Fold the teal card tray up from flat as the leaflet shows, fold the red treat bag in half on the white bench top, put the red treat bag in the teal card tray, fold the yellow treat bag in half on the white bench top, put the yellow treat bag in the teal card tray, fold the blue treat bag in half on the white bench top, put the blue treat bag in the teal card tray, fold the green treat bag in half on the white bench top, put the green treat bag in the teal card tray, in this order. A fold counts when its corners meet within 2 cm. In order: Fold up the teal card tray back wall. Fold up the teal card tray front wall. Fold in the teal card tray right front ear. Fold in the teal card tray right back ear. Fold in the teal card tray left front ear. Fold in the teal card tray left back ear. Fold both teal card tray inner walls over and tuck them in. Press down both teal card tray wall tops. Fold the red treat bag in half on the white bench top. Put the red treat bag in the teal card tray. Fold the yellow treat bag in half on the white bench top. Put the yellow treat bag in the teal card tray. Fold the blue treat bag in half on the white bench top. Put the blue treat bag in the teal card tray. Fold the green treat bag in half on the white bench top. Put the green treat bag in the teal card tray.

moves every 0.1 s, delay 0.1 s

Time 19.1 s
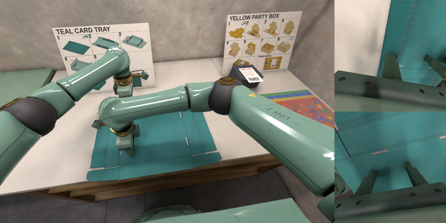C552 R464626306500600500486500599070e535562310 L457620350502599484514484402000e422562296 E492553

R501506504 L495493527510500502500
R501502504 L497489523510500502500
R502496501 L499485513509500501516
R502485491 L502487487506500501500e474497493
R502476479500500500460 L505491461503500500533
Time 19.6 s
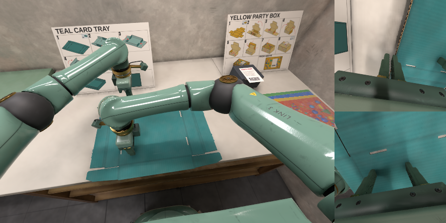C552 R465623304500600500486500599070e536559310 L457614355500600499514500401016e418560294 E492553

R504482468500500500460 L507495448
R506493459500500500460 L507502449499500500530
R506498455500500500467 L505518463
R506499455500500500470 L503530479
R506503456 L502522490
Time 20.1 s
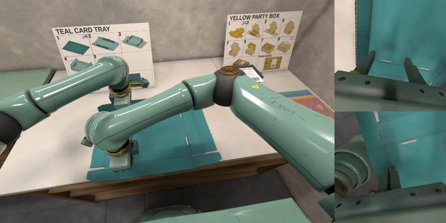C552 R468619283500600501486499599000e534555311 L460620334500600500514500401070e405565287 E492553

R505506459 L501508497
R503504474 L500501499
R502502491
hold
R500500500
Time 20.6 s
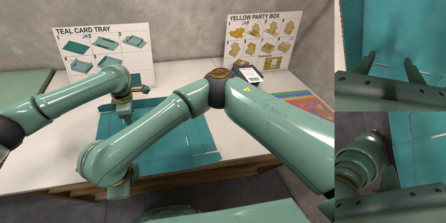C552 R469621272500600501486499599000e530555309 L460622333500600500514500401070e405566287 E492553

R500501500e501505499 L500501500
R500506500 L500506501
R500511501 L501512502
R500512501 L501514502
R500511500 L501512501
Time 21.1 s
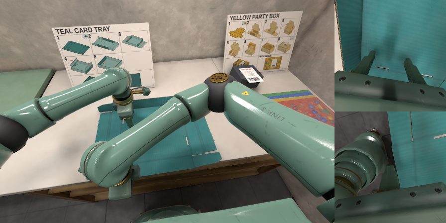C552 R469624272500600500486500599000e530559308 L460626334500600499514499401070e406569286 E492553

R500508500 L500509500
R500505501 L500508499
R500503503 L500510499
R499501504 L500512499
R499500505 L500512497
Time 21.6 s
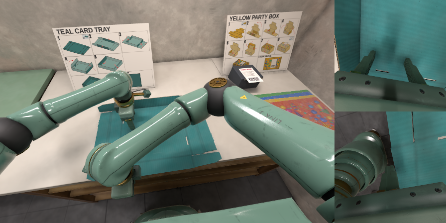C552 R469627274500600501486499599000e531561309 L460628335500600500514500401070e407570287 E492553

R500500505 L500512496
R500500504
hold
hold
R500497506
R499494508
